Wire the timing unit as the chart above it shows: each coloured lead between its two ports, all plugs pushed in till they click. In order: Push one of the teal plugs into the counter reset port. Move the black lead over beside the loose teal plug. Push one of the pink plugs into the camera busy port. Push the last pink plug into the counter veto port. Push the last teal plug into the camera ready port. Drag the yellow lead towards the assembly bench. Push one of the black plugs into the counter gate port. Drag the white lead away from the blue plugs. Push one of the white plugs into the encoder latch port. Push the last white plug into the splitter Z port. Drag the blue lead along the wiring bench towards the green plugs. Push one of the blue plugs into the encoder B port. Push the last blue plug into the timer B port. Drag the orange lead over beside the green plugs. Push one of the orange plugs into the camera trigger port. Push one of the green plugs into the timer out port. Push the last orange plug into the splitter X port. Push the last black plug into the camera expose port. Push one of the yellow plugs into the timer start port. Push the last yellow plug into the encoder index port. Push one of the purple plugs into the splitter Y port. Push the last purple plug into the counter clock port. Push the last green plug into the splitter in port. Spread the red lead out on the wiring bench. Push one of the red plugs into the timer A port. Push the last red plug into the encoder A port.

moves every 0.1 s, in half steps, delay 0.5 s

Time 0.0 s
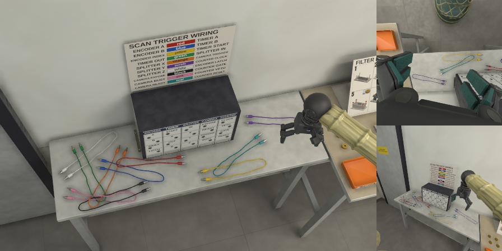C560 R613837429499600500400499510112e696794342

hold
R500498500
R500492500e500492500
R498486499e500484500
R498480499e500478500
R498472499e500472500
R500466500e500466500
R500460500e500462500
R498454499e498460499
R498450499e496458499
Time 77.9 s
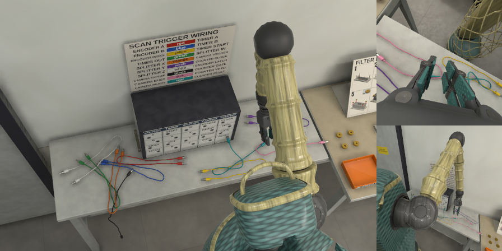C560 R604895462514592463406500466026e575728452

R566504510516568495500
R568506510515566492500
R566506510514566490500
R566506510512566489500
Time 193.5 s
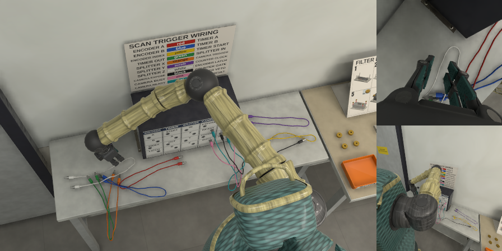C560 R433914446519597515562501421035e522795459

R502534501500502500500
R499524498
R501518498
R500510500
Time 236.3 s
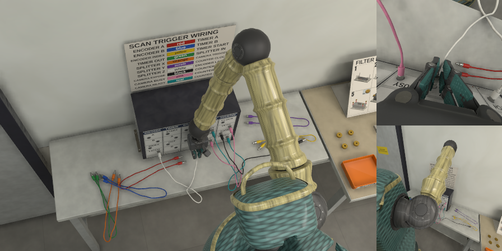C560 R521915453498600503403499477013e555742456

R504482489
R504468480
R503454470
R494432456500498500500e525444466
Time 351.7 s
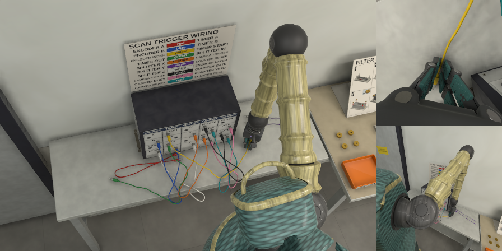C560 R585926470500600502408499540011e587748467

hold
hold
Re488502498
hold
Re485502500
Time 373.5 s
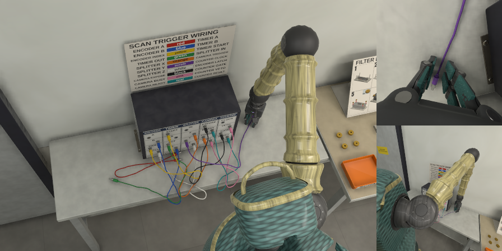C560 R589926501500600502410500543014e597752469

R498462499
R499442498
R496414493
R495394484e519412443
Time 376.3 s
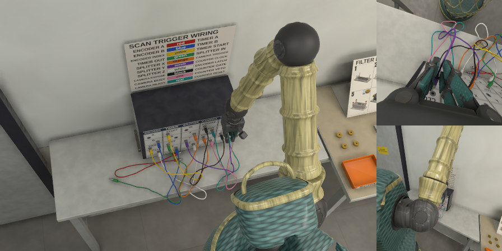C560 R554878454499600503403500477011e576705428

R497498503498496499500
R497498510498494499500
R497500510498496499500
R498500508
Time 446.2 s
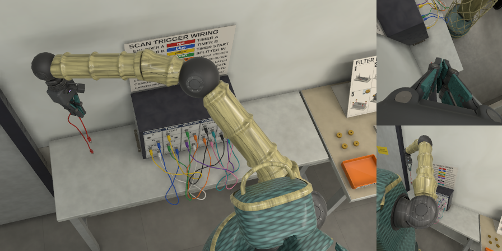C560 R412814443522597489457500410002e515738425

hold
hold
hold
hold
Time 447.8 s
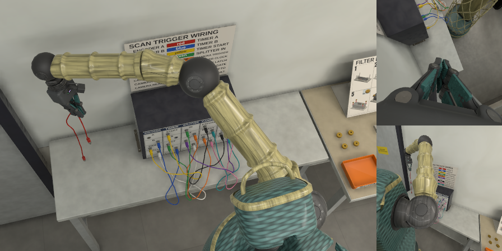C560 R412814443522597489457500410002e515738425

hold
hold
hold
hold
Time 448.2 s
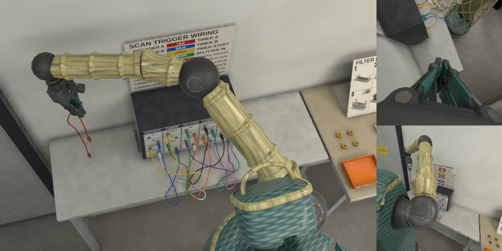C560 R412814443522597489457500410002e515738425

hold
hold
hold
hold
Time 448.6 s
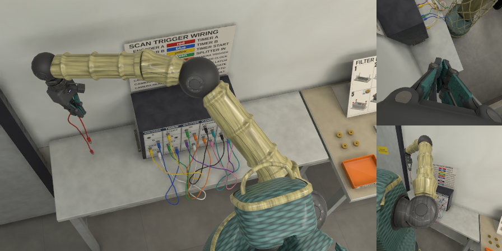C560 R412814443522597489457500410002e515738425

hold
hold
hold
hold
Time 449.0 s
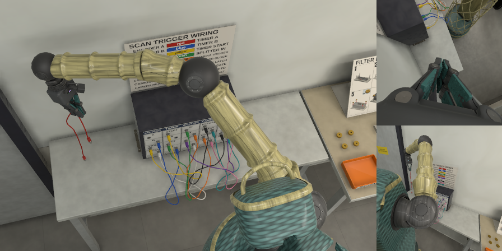C560 R412814443522597489457500410002e515738425

hold
hold
hold
hold
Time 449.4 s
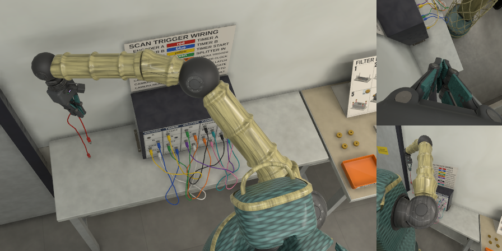C560 R412814443522597489457500410002e515738425

hold
hold
hold
hold
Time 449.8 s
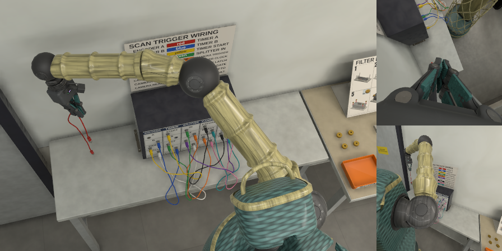C560 R412814443522597489457500410002e515738425

hold
hold
hold
hold
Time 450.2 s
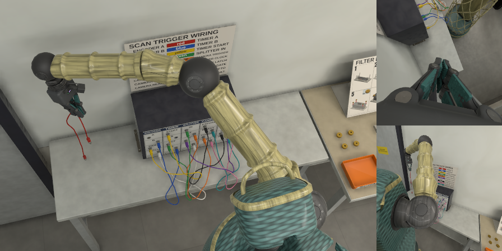C560 R412814443522597489457500410002e515738425

hold
hold
hold
hold
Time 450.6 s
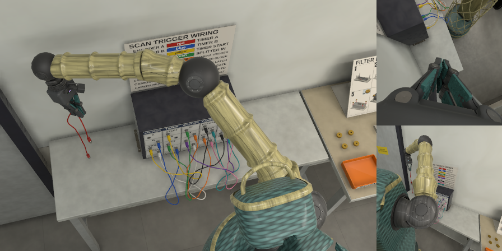C560 R412814443522597489457500410002e515738425

hold
hold
hold
hold
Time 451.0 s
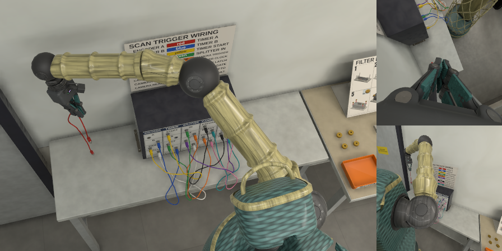C560 R412814443522597489457500410002e515738425

hold
hold
hold
hold
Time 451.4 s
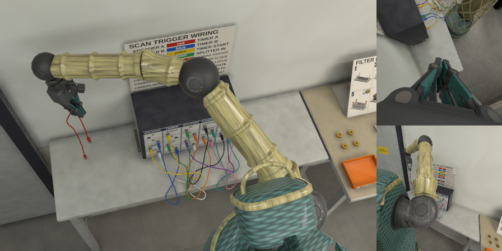C560 R412814443522597489457500410002e515738425

hold
hold
hold
hold
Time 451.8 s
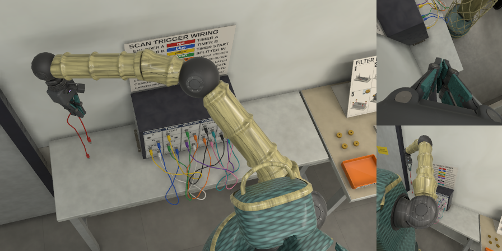C560 R412814443522597489457500410002e515738425

hold
hold
hold
hold
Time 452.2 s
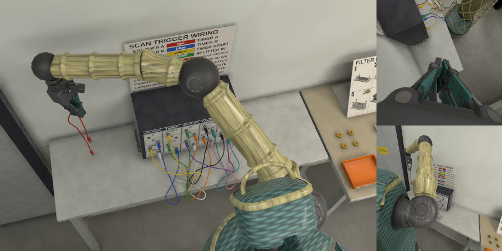C560 R412814443522597489457500410002e515738425

hold
hold
hold
hold
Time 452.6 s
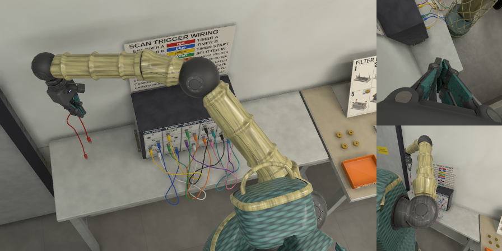C560 R412814443522597489457500410002e515738425

hold
hold
hold
hold
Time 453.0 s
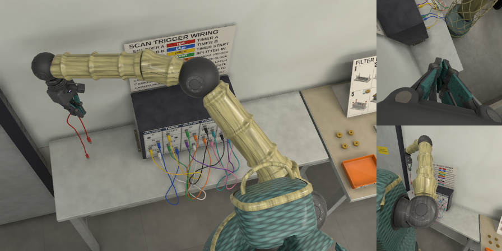C560 R412814443522597489457500410002e515738425

hold
hold
hold
hold
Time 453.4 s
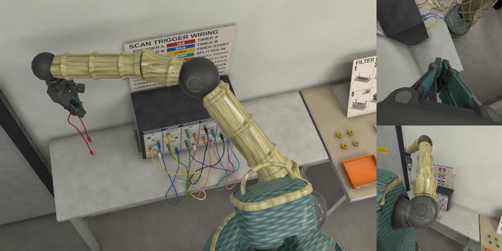C560 R412814443522597489457500410002e515738425

hold
hold
hold
hold
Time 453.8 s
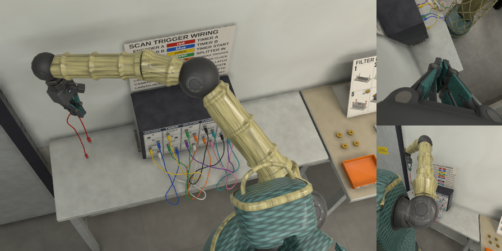C560 R412814443522597489457500410002e515738425

hold
hold
hold
hold
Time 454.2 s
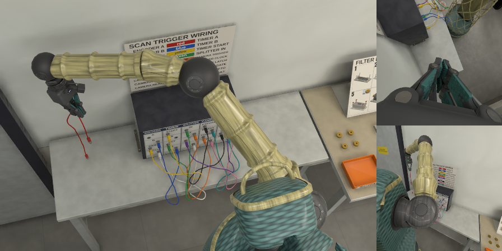C560 R412814443522597489457500410002e515738425

hold
hold
hold
hold
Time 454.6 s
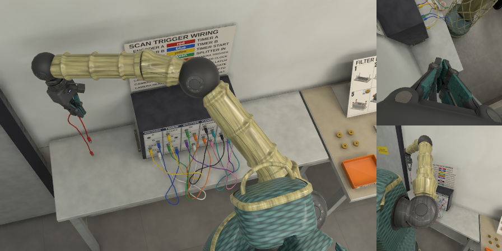C560 R412814443522597489457500410002e515738425

hold
hold
hold
hold
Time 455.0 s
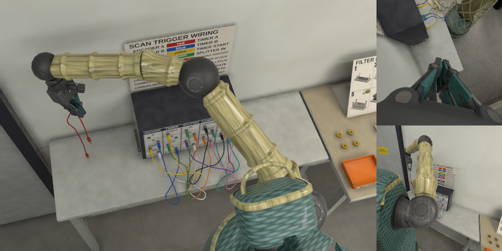C560 R412814443522597489457500410002e515738425

hold
hold
hold
hold
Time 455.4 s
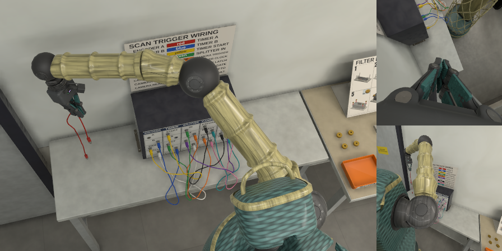C560 R412814443522597489457500410002e515738425

hold
hold
hold
hold
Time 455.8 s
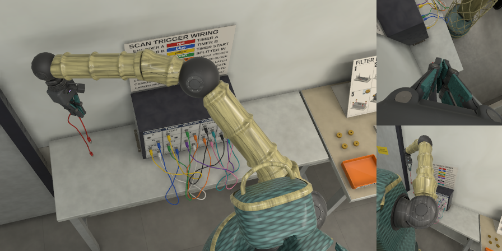C560 R412814443522597489457500410002e515738425

hold
hold
R494502505500490500500
R488504511500482500500
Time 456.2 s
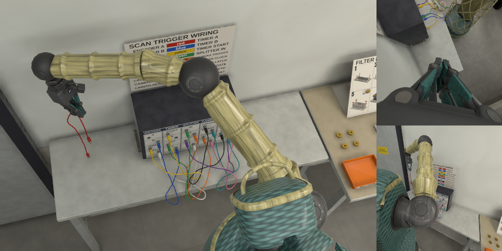C560 R412814443522597489457500410002e515738425

R485506514500480500500
R485506514502480501500
R488506513502480501500
R488506511500480500500
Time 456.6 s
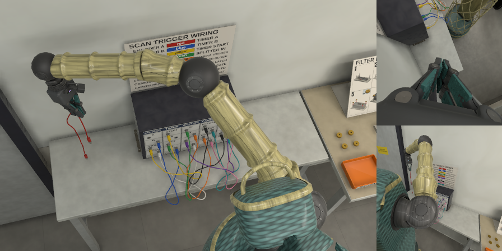C560 R412814444522597489458500409002e515738425

R488508511500478500500
R487508515500478500500
R488506513500480500500
R488506513500480500500
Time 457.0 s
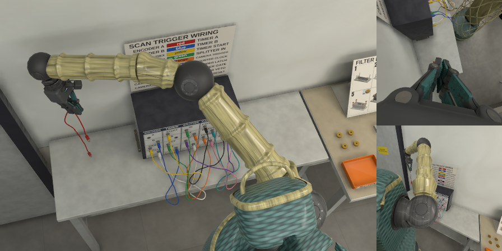C560 R408815447523597494474500403002e511743425

R488506513502480501500
R486506512502480501500
R486504512500480500500
R488506513500480500500
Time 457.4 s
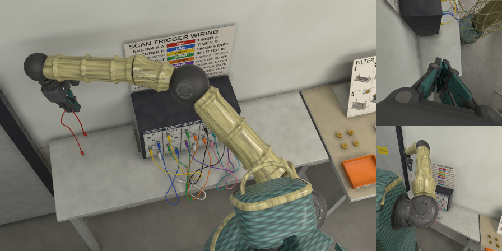C560 R405817450524597497490499400002e508747424

R488508513500478500500
R488506513500478500500
R488504513500480500500e491518503
R488506513502480501500
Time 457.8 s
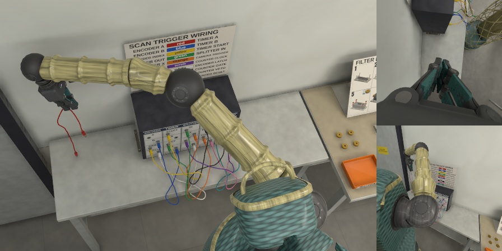C560 R402818453524597501506500400002e504751424

R486508512502480501500
R486506512500480500500
R486506512500480500500
R488506513500480500500
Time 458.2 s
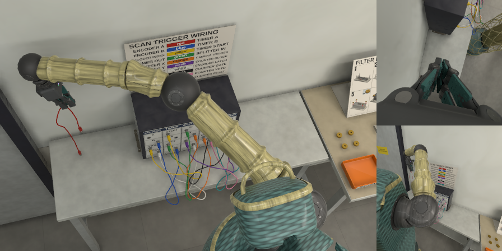C560 R400820456524597505522500402002e502755424

R488506513500478500500
R490508512500480500500
R496524505502488501500
R505544497
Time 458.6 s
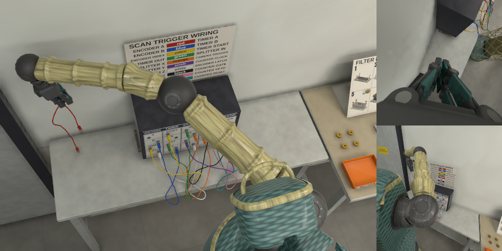C560 R396821459523597509537500407002e499758423

R522570490e525496528
R539588483
R551596476
R559594472
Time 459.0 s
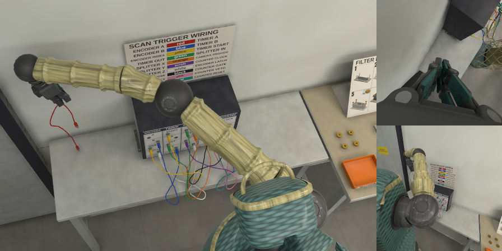C560 R394823462522597512549500413002e497761422

R562592467e539486535
R565590465e536492534
R565592465e529498528
R561594464
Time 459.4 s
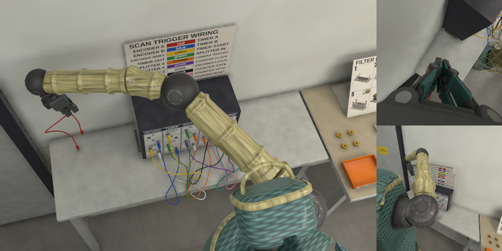C560 R400841459522597513549501413002e502760427

R558594459
R556592454
R560586447e505508510
R564580442
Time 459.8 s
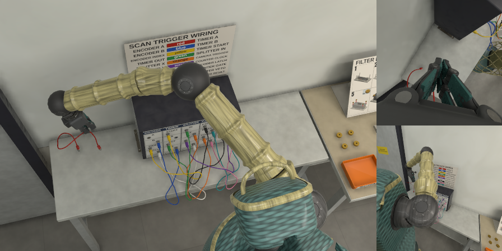C560 R416864451521597513549501413002e511756436

R566576441498500501500
R567574439
R567574437e489508495
R564578440e481516492
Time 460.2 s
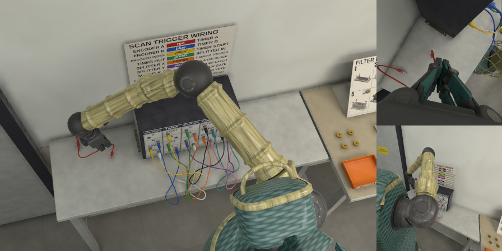C560 R427883442522597513549501413002e512757437

R558580447e474524488
R549578454e471530487
R533566468e474532490
R517550484500500500516e479530494
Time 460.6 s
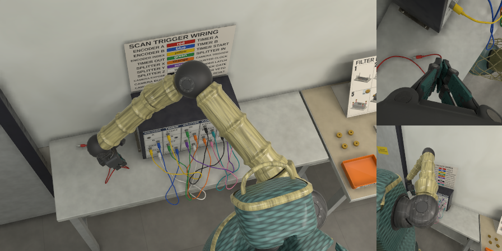C560 R442900429521597512549500413002e512758437

R506526495
hold
R500498500
hold
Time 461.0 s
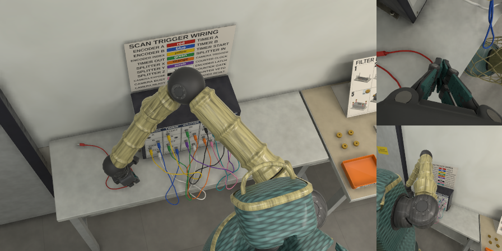C560 R454918418521597512549500413002e507762435

R500492500
R500480500
R500462500
R500450500500500500508
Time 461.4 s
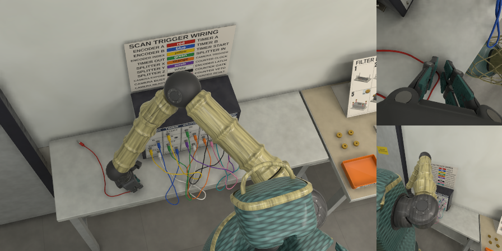C560 R455923417521597512549500413018e504766434

R500450500e520468502
R501460498e519476506
R500478500
hold
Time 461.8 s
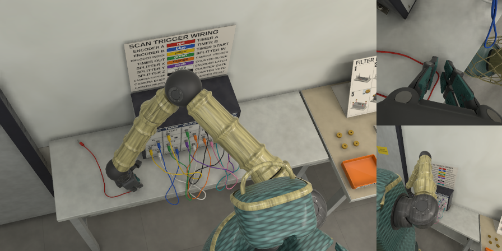C560 R456920417521597512549500413018e505765434

hold
hold
hold
hold
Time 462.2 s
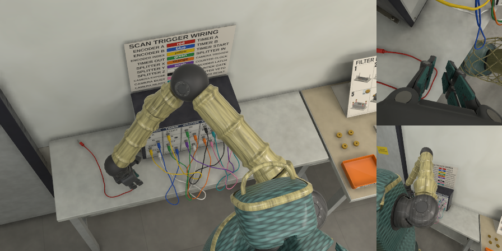C560 R455910417521597512549500413026e509757434

hold
hold
hold
hold
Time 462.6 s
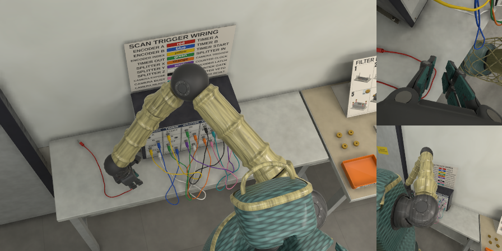C560 R456910417521597512549500413026e509757434

hold
hold
hold
hold
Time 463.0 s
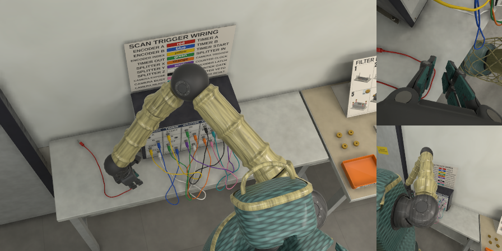C560 R455910417521597512549500413026e509757434

hold
hold
hold
hold
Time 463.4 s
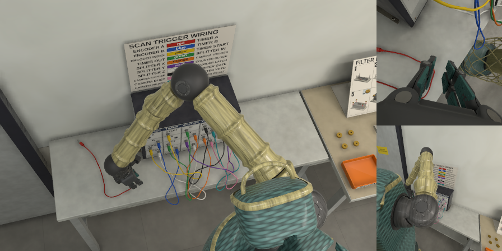C560 R455910417521597512549500413026e509757434

hold
hold
hold
hold
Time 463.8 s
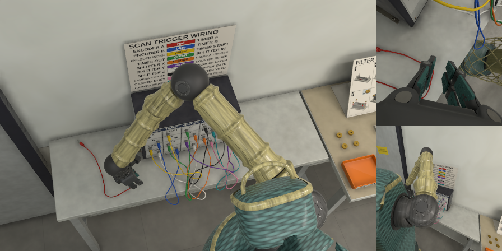C560 R456910417521597512549500413026e509757434

hold
hold
hold
hold
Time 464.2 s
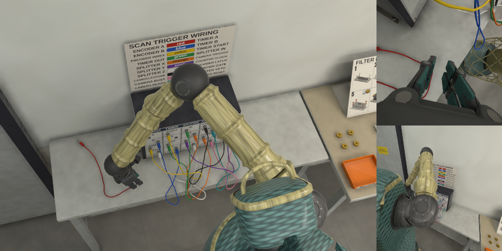C560 R456910417521597512549500413026e509757434

hold
hold
hold
hold
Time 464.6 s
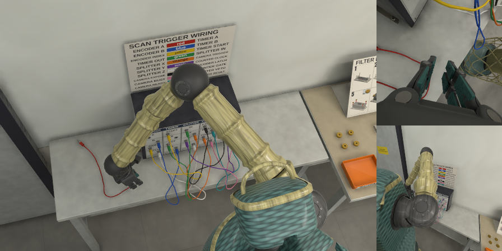C560 R456910417521597512549500413026e509757434

hold
hold
hold
hold
